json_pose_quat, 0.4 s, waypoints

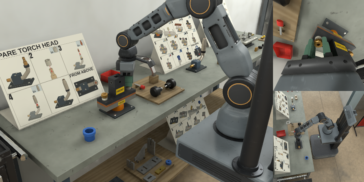R 508 101 107, 0 0 -100, -62 79 0, 24. Base. Camera -273 878 616, 61 -65 -45, -73 -69 1
{"arm": {"position": [0.508, 0.101, 0.107], "rotation": [0.001, 0.326, -0.945, 0.001], "gripper": 0.024}, "base": [0.000, 0.000, 0.000]}

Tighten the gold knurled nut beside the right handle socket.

{"arm": {"position": [0.508, 0.103, 0.107], "rotation": [0.001, 0.373, -0.928, 0.001], "gripper": 0.039}}
